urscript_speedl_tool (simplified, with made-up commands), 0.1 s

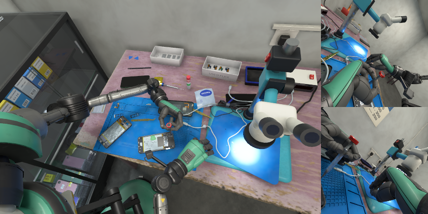R 60 645 214, 49 79 37, 56 -61 56, 0, tips 14 40 124, 22 48 125, 4 50 125, -12 51 122, -28 53 109. L -57 611 263, -18 16 -97, -98 -2 18, 0, tips 19 -37 106, 19 -54 107, 6 -46 62, -10 -43 56, -22 -42 51. Camera 694, -13 84 52, 99 15 0

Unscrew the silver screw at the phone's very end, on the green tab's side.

right: speedl(in_tool([0.000, 0.000, 0.000, 0.00, 0.00, 0.00]), a=5)
right: rq_move(254)
right: set_thumb([0.000, 0.000, 0.000])
right: set_index([0.000, 0.000, 0.000])
right: set_middle([0.000, 0.000, 0.000])
right: set_ring([0.000, 0.000, 0.000])
right: set_little([0.000, 0.000, 0.000])
left: speedl(in_tool([0.001, -0.006, 0.002, 0.58, -0.03, -0.07]), a=5)
left: rq_move(253)
left: set_thumb([0.000, 0.000, 0.000])
left: set_index([0.000, 0.000, 0.000])
left: set_middle([0.000, 0.000, 0.000])
left: set_ring([0.000, 0.000, 0.000])
left: set_little([0.000, 0.000, 0.000])
